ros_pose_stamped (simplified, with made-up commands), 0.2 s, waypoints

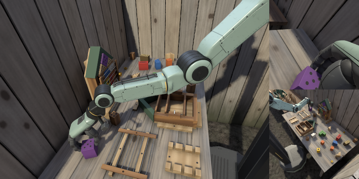R 679 453 64, 0 0 -100, 80 60 0, 53, tips 20 18 149, 31 90 150, 8 90 150, -13 48 79. Base. Camera 266 692 637, 41 -69 -59, -89 -44 -10
pose: {position: {x: 0.6795, y: 0.4535, z: 0.0641}, orientation: {x: -0.446, y: -0.895, z: -0.003, w: 0.000}}
gripper: {position: 0.0528}
thumb: {thumb_x: 0.0195, thumb_y: 0.0183, thumb_z: 0.1490}
index: {index_x: 0.0310, index_y: 0.0901, index_z: 0.1501}
middle: {middle_x: 0.0080, middle_y: 0.0903, middle_z: 0.1504}
ring: {ring_x: -0.0133, ring_y: 0.0482, ring_z: 0.0793}
base: {forward: 0.0000, left: 0.0000, turn_left: 0.000}

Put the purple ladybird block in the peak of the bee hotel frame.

pose: {position: {x: 0.6794, y: 0.4534, z: 0.0641}, orientation: {x: -0.446, y: -0.895, z: -0.002, w: 0.000}}
gripper: {position: 0.0361}
thumb: {thumb_x: 0.0205, thumb_y: 0.0373, thumb_z: 0.1460}
index: {index_x: 0.0301, index_y: 0.0831, index_z: 0.1491}
middle: {middle_x: 0.0080, middle_y: 0.0833, middle_z: 0.1484}
ring: {ring_x: -0.0133, ring_y: 0.0482, ring_z: 0.0763}
